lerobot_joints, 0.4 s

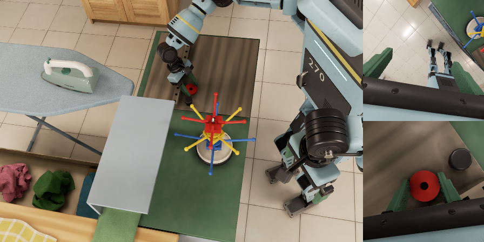R joints 92 50 -116 70 127 -71 61, 445 -348 26, -28 39 -88, 82 58 0, 52. L joints -12 145 39 83 140 -99 26, 401 312 519, 0 0 -100, 0 -100 0, 110. Torso joints 515. Base. Camera 698 519 1323, -10 -49 -87, -93 37 -10
{"right_j1.pos": 92.3, "right_j2.pos": 49.8, "right_j3.pos": -116.2, "right_j4.pos": 69.9, "right_j5.pos": 126.5, "right_j6.pos": -71.3, "right_j7.pos": 61.4, "right_grip.pos": 47, "left_j1.pos": -11.7, "left_j2.pos": 144.8, "left_j3.pos": 38.7, "left_j4.pos": 83.3, "left_j5.pos": 139.9, "left_j6.pos": -99.4, "left_j7.pos": 26.5, "left_grip.pos": 100, "t1.pos": 514.5, "forward.pos": 0.0, "left.pos": 0.0, "turn_left.pos": 0.0}

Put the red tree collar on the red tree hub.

{"right_j1.pos": 101.9, "right_j2.pos": 52.7, "right_j3.pos": -117.0, "right_j4.pos": 76.7, "right_j5.pos": 127.1, "right_j6.pos": -74.9, "right_j7.pos": 69.8, "right_grip.pos": 38, "left_j1.pos": -11.8, "left_j2.pos": 144.8, "left_j3.pos": 38.7, "left_j4.pos": 83.2, "left_j5.pos": 139.9, "left_j6.pos": -99.5, "left_j7.pos": 26.4, "left_grip.pos": 100, "t1.pos": 514.5, "forward.pos": 0.0, "left.pos": 0.0, "turn_left.pos": 0.0}
